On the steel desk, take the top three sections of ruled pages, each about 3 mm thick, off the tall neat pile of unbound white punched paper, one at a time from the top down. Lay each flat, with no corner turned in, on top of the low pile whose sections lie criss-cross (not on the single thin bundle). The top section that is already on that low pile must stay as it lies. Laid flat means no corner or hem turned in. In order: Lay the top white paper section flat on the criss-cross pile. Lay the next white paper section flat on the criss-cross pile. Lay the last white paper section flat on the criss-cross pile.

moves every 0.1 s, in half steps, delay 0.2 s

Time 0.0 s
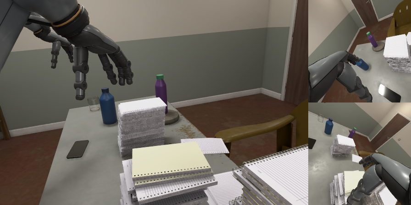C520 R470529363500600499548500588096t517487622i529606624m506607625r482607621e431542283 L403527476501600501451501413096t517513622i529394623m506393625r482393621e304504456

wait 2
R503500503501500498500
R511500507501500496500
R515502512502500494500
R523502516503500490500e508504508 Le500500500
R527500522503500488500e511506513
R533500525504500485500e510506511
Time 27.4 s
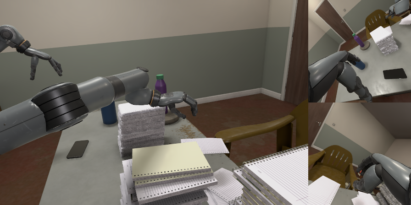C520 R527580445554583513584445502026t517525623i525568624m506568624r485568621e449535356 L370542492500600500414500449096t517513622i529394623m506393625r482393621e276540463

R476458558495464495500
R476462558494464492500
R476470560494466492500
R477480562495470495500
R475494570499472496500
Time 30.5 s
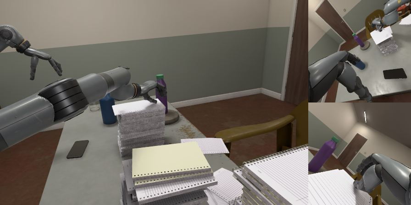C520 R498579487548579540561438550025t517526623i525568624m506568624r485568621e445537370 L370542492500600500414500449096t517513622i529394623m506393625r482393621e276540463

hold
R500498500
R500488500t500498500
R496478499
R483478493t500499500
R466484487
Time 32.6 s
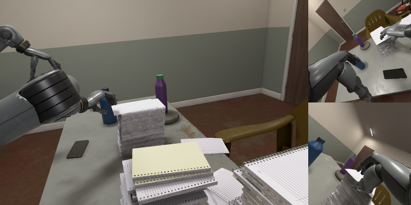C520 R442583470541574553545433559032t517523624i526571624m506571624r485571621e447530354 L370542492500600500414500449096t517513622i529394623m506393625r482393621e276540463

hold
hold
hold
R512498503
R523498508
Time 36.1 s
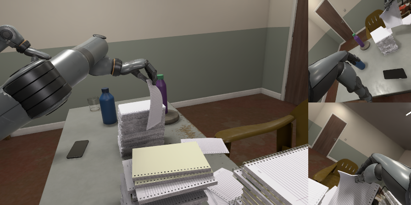C520 R502552448556581519581442508000t515539625i524554626m506552626r487548621e446524347 L370542492500600500414500449096t517513622i529394623m506393625r482393621e276540463

R588532451507528504500
R588532449505530503500
R587530453505530503500
R587530453505528503500e502512525
R584532450505528503500
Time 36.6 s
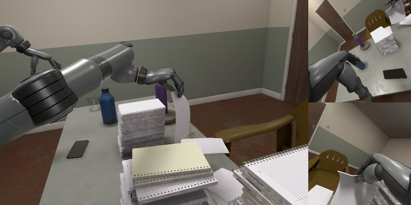C520 R527561434556582508582446482000t515539625i524553626m506552626r487548621e448529349 L370542492500600500414500449096t517513622i529394623m506393625r482393621e276540463

R581530445505530503500
R575532437508530502500
R564534430510530501500
R550534420513532499500
R538534413513532497500
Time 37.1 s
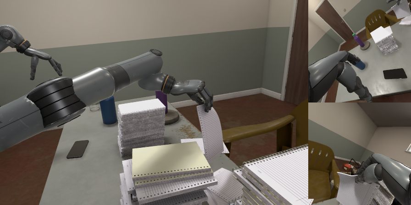C520 R546569418555584499576450458000t515539625i524553626m506552626r487548621e449535356 L370542492500600500414500449096t517513622i529394623m506393625r482393621e276540463

R532534405514532495500
R525532405514532495500
R520528418513528497500
R514524431511522499500
R509516453507516498500
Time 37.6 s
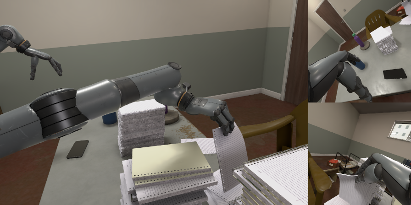C520 R554579393556582494558456431000t515539625i524553626m506552626r487548621e451539350 L370542492500600500414500449096t517513622i529394623m506393625r482393621e276540463

R506508471504510499500
R504502486
hold
hold
hold
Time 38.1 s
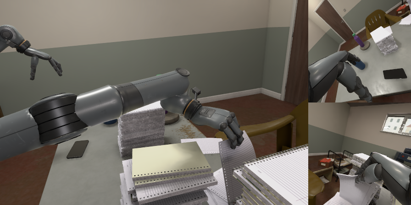C520 R556581386556582493552458425000t515539625i524553626m506552626r487548621e451540347 L370542492500600500414500449096t517513622i529394623m506393625r482393621e276540463

hold
hold
hold
R498500499
hold
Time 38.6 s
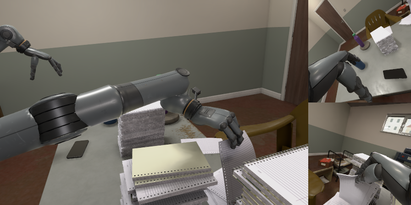C520 R556581386556582493552458425000t515539625i524553626m506552626r487548621e451540347 L370542492500600500414500449096t517513622i529394623m506393625r482393621e276540463

hold
R500502500
R501516504
R499532512
R492538531
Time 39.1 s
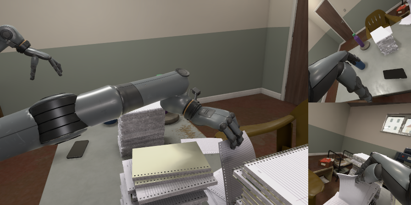C520 R556583386556582493552458425000t515539625i524553626m506552626r487548621e452540348 L370542492500600500414500449096t517513622i529394623m506393625r482393621e276540463

R484538552
R482536561
R482536561
R484538554
R485540548
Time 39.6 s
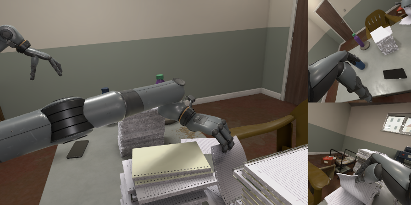C520 R552593399556582493552458425000t515539625i524553626m506552626r487548621e451546359 L370542492500600500414500449096t517513622i529394623m506393625r482393621e276540463

R489542541
R491548533
R494550515
R498550499
R499550489
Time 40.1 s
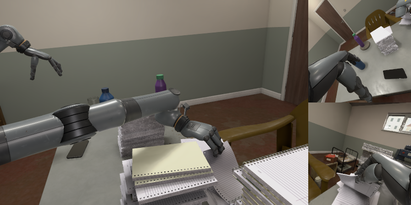C520 R549605409556582492552458425000t515539625i524553626m506552626r487548621e448555371 L370542492500600500414500449096t517513622i529394623m506393625r482393621e276540463

R497550489
R493546494
R488544499
R487536503
R489530503
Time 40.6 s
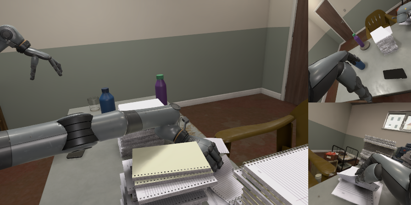C520 R548619407557582493552458425000t515539625i524553626m506552626r487549621e448561371 L370542492500600500414500449096t517513622i529394623m506393625r482393621e276540463

R494520500t503516495i500497499m500497497r500504500
R498510499t502500498i501506500m500508498r499514501
R498506501t502488498i501514499m500514499r499516500
R497504505t502486498i501510498m500515499r499512500
R499502504t501486498i501514498m500511499r499508499
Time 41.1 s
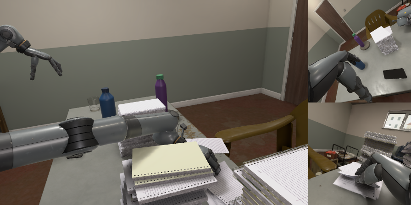C520 R546624408557582493552458426004t516537624i524557626m506559625r486560622e447563372 L370542492500600500414500449096t517513622i529394623m506393625r482393621e276540463

Rt500494500i501506500m500504500r500505499
hold
Rm500499500
Ri500499500
R498498501
R493494512
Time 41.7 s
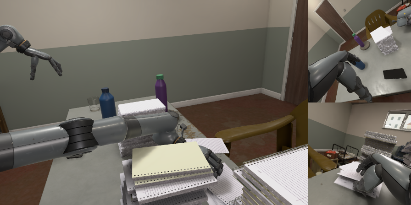C520 R546624408557582493552458425027t517525624i525569625m506568625r486568621e447564372 L370542492500600500414500449096t517513622i529394623m506393625r482393621e276540463

R485488525
R479482532
R479476534498498499500
R481464534494488500500
R481450532489476503500
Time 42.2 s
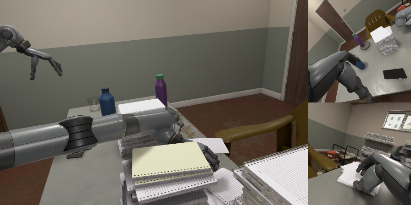C520 R543621414557582493552458426026t517525624i525568625m506568624r486568621e446562375 L370542492500600500414500449096t517513622i529394623m506393625r482393621e276540463

R482438530486468505500
R482436530486466505500
R482434530487466503500
R481436532487466503500
R480436536486466505500
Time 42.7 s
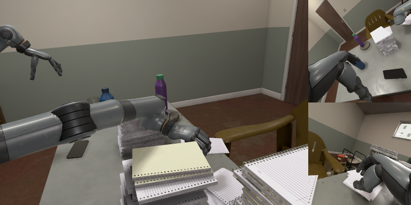C520 R538606423555583498570452446026t517525624i525568625m506568624r486568621e449548365 L370542492500600500414500449096t517513622i529394623m506393625r482393621e276540463

R480438536486466505500
R479442540487466501500
R480444544488466499500
R478448550491464495500
R476450552493464494500
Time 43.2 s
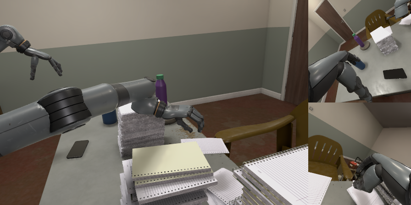C520 R532590434553585504583449478026t517525624i525568625m506568624r486568621e449538358 L370542492500600500414500449096t517513622i529394623m506393625r482393621e276540463

R475454555495466495500
R476456558495466495500
R476458558494464492500
R474458557494464492500
R474462557493464494500
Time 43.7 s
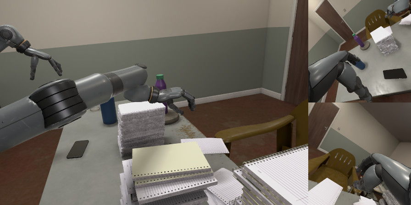C520 R525577449554583516582444510026t517525624i525568625m506568624r486568621e448534356 L370542492500600500414500449096t517513622i529394623m506393625r482393621e276540463

R475468562495464495500
R477480564497468495500e492494523
R476494568497472495500
R473512578499476496500
R471530585503480497500
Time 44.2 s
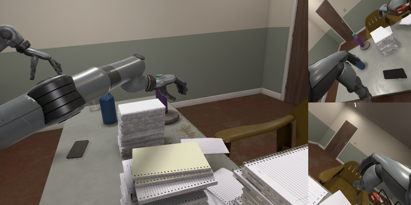C520 R519569467551581529571441539026t517525624i525568625m506568624r486568621e446533361 L370542492500600500414500449096t517513622i529394623m506393625r482393621e276540463

R473534580503484497500
R478532567503486497500
R486522546502490499500
R490514528502494499500
R494506513
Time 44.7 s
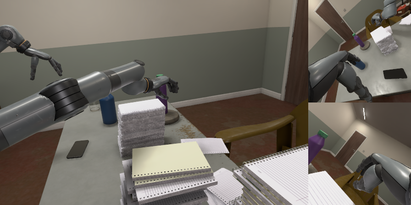C520 R512576488548579538562439550026t517525624i525568625m506568624r486568621e442540376 L370542492500600500414500449096t517513622i529394623m506393625r482393621e276540463

hold
R500498500500500500500
hold
hold
R501508498
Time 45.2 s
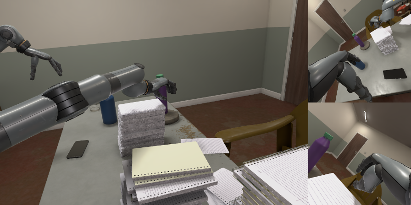C520 R511577491548579539561438550026t517525624i525568625m506568624r486568621e442541377 L370542492500600500414500449096t517513622i529394623m506393625r482393621e276540463

R499516498
R494516498
R490508497
R485502496
R481498495
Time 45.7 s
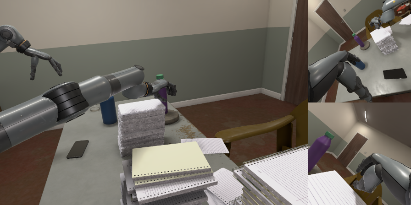C520 R510580490548579539561438550026t517525624i525568625m506568624r486568621e442541377 L370542492500600500414500449096t517513622i529394623m506393625r482393621e276540463

R479498494
R477500492
R473500493
R469498492
R469498492
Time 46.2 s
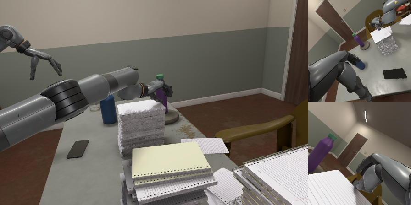C520 R504580489548579539561438550026t517526624i525568625m506568624r486568621e443538373 L370542492500600500414500449096t517513622i529394623m506393625r482393621e276540463

R471500492
R483500495
hold
hold
hold
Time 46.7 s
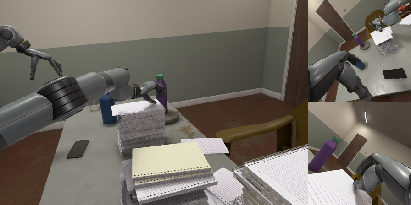C520 R498580487548579539561438550026t517526624i525568625m506568624r486568621e444536370 L370542492500600500414500449096t517513622i529394623m506393625r482393621e276540463

hold
R500488500
R496478499
R481476493
R464480486
R446482479
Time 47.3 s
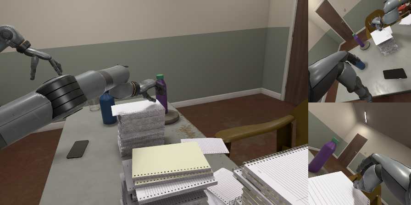C520 R495576486548579539561438550026t517526624i525568625m506568624r486568621e444534369 L370542492500600500414500449096t517513622i529394623m506393625r482393621e276540463

R428482475t500497500i500503500m500503500r500503500
R417488471500496500500
R410494472501490498500
R406500473503488497500
R403502474503486497500
